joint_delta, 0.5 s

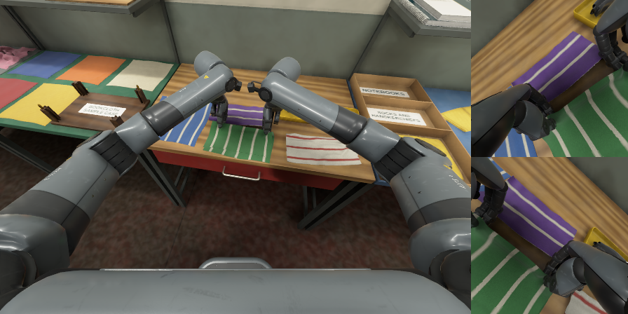R joints 54 41 -51 92 60 -93 62, 592 -117 810, -49 9 -87, 86 -14 -50, 0, tips 17 43 122, 24 57 124, 6 54 123, -14 42 56. L joints 59 25 -48 74 54 -92 39, 625 58 810, -48 8 -87, -86 15 49, 0, tips 18 -43 122, 25 -59 125, 6 -55 124, -14 -43 57. Torso joints 561. Base. Head 0 55. Camera 122 0 1305, 57 0 -82, 0 -100 0

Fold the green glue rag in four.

R510488501466512500482500t502513495i499491497m500495498r500500500 L520482496451511499482500t501487495i499510496m500506497r500500500 B500500500
